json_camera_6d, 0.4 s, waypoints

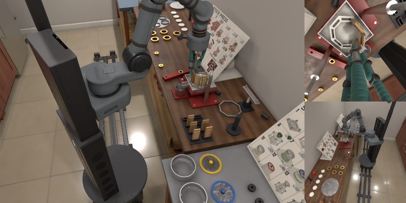R 209 -161 1117, 2 70 71, 20 70 -69, 23. Base. Camera 1648, -1 -69 -72
{"arm": {"position": [0.209, -0.161, 1.117], "rotation": [0.979, -0.156, 0.131, 0.203, 0.698, -0.687], "gripper": 0.023}, "base": [0.000, 0.000, 0.000]}

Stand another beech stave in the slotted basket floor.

{"arm": {"position": [0.206, -0.158, 1.075], "rotation": [1.000, -0.009, -0.009, 0.000, 0.720, -0.694], "gripper": 0.026}, "base": [0.000, 0.000, 0.000]}
